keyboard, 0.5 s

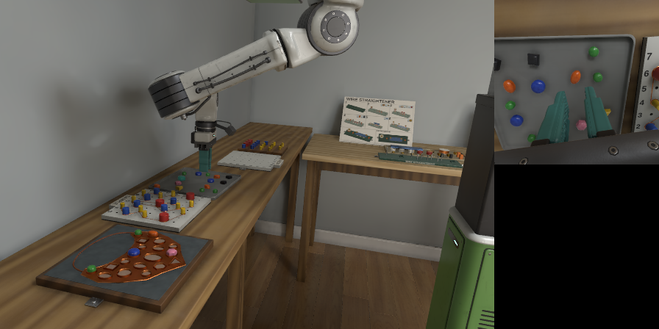R -123 353 1208, 0 100 0, -16 0 -99, 24. Base. Camera 431, 1 27 96, 100 -5 0

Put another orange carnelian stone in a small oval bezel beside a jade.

> d25 f27 w93 q5
